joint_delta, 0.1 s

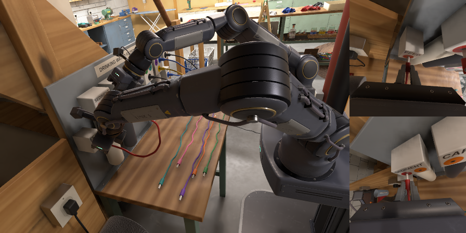R joints -35 62 17 46 -44 46 66, 641 233 318, 58 40 -71, -1 -87 -50, 12. L joints 40 37 40 81 -25 36 1, 640 307 219, 57 -30 -77, -2 -94 35, 12. Torso joints 465. Base. Camera 213 716 613, 34 -78 -52, -94 -33 -12

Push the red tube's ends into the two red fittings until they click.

R505513505477504503485488 L487512494479496508502488 B500500500
